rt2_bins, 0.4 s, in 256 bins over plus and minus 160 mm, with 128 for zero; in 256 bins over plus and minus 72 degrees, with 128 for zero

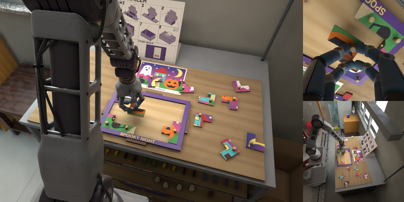R 668 37 964, 1 0 -100, -57 82 0, 7, tips 19 -12 146, 18 11 146, -18 8 144, -18 -4 144. Base. Camera 156 -192 1677, 60 17 -78, 26 -97 -1

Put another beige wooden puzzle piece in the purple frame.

0 91 64 123 128 128 128 255 128 128 128 128 128 128 128 128 128 128 128 128 128 128 128
